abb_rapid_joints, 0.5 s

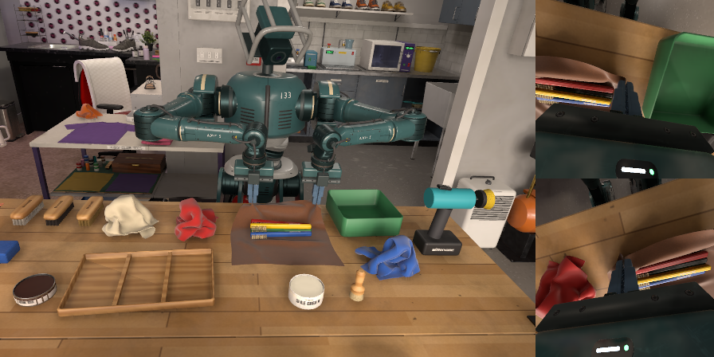R joints 90 23 -90 106 96 -91 83, 375 -39 78, -12 0 -99, 0 100 0, 2. L joints 93 45 -94 116 98 -90 71, 372 156 78, -13 0 -99, 0 100 0, 2. Torso joints 392. Base. Camera 1350 -55 604, -90 5 -43, 3 100 6
T_ROB_R: MoveAbsJ [89.5,23.3,-90.1,106.0,96.3,-90.8,83.0], vmax, fine, tool0;
T_ROB_R: g_MoveTo 2.1;
T_ROB_L: MoveAbsJ [92.6,44.9,-93.5,116.3,97.8,-89.8,70.9], vmax, fine, tool0;
T_ROB_L: g_MoveTo 1.8;
Set_torso [392.4];
Set_base [0.0,0.0,0.0];

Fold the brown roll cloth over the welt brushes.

T_ROB_R: MoveAbsJ [89.6,21.2,-88.7,96.9,100.4,-94.2,76.2], vmax, fine, tool0;
T_ROB_R: g_MoveTo 3.7;
T_ROB_L: MoveAbsJ [92.7,41.5,-92.5,106.5,102.4,-93.5,64.9], vmax, fine, tool0;
T_ROB_L: g_MoveTo 4.1;
Set_base [0.0,-0.2,0.0];
